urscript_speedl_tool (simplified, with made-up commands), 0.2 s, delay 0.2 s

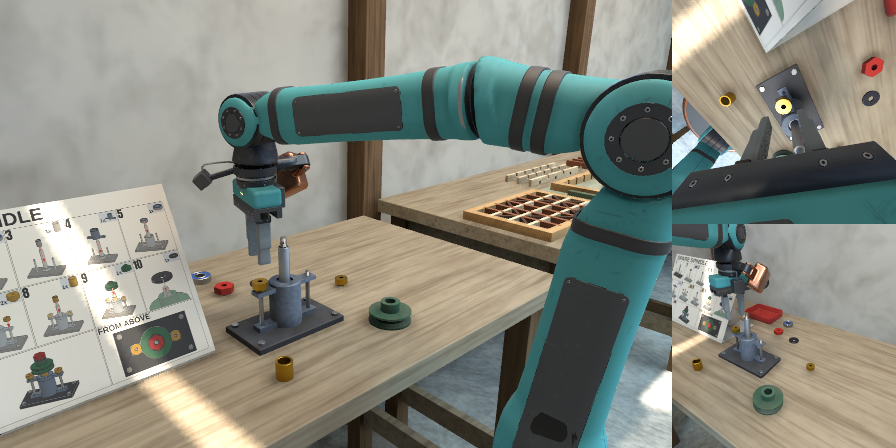R -130 331 872, 0 100 0, -46 0 89, 37. Base. Camera 489, 0 31 95, 100 0 0

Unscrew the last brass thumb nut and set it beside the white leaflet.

speedl(in_tool([0.000, 0.001, 0.039, 0.00, 0.00, 0.00]), a=5)
rq_move(170)
set_base([0.000, 0.000, 0.00])
